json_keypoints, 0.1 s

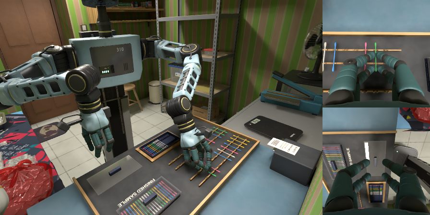R 489 -192 145, 0 0 -100, -98 -21 0, 26, tips 19 -21 131, 19 21 131, -19 21 131, -19 -21 131. L 642 103 39, 50 11 -86, 21 -98 0, 0, tips 19 7 131, 19 -8 131, -19 -10 131, -19 10 131. Base. Camera 986 -249 492, -78 45 -43, 51 86 -4
{"right": {"points": [489.4, -192.0, 265.3, 511.6, -187.2, 145.3, 466.8, -196.8, 145.3], "thumb": [18.6, -21.1, 130.9], "index": [18.6, 20.9, 131.2], "middle": [-18.6, 21.0, 131.2], "ring": [-18.6, -20.9, 131.2]}, "left": {"points": [581.9, 90.3, 142.0, 644.1, 93.1, 38.9, 639.9, 112.7, 38.9], "thumb": [18.6, 6.8, 131.4], "index": [18.6, -8.4, 131.1], "middle": [-18.6, -9.8, 131.2], "ring": [-18.6, 9.8, 131.3]}, "base": [0.0, 0.0, 0.000]}

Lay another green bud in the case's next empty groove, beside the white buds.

{"right": {"points": [489.9, -191.7, 265.1, 512.2, -186.9, 145.1, 466.9, -196.6, 145.2], "thumb": [18.6, -21.4, 131.0], "index": [18.6, 21.1, 131.2], "middle": [-18.6, 21.3, 131.2], "ring": [-18.6, -21.1, 131.2]}, "left": {"points": [582.3, 91.5, 141.5, 644.2, 94.5, 38.3, 640.0, 114.1, 38.2], "thumb": [18.6, 4.3, 131.4], "index": [18.6, -4.7, 131.1], "middle": [-18.6, -10.8, 131.2], "ring": [-18.6, 3.8, 131.3]}, "base": [0.0, 0.1, 0.000]}
